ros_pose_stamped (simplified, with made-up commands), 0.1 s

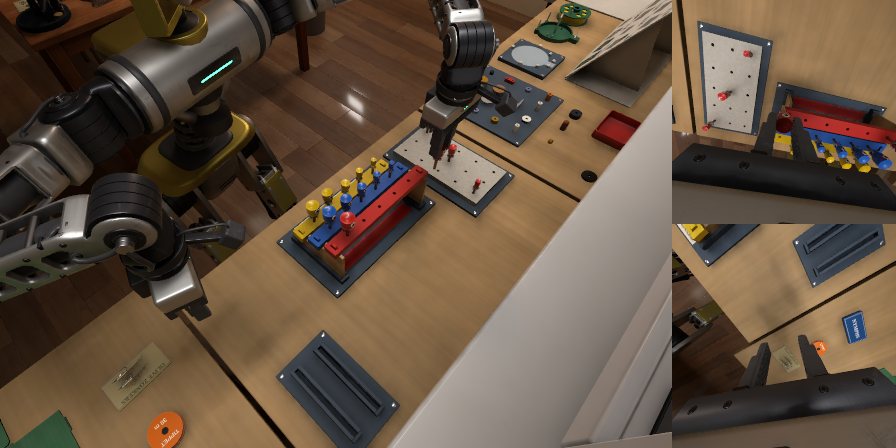R 340 -300 1023, 0 0 -100, 90 -44 0, 40. L 474 193 993, 0 1 -100, -15 -99 -1, 21. Base. Camera 635 -351 1527, -34 44 -83, 81 59 -2
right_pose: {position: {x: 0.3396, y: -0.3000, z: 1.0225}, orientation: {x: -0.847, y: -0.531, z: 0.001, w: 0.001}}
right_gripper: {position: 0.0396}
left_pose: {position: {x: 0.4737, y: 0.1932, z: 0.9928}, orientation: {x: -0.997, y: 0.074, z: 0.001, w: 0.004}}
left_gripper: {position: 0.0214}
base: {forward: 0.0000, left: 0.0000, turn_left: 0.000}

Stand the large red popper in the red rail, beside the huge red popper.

right_pose: {position: {x: 0.3397, y: -0.2999, z: 1.0227}, orientation: {x: -0.847, y: -0.531, z: 0.001, w: 0.001}}
left_pose: {position: {x: 0.4597, y: 0.1430, z: 0.9987}, orientation: {x: -0.997, y: 0.074, z: 0.002, w: 0.002}}
left_gripper: {position: 0.0137}
base: {forward: 0.0002, left: 0.0000, turn_left: 0.000}
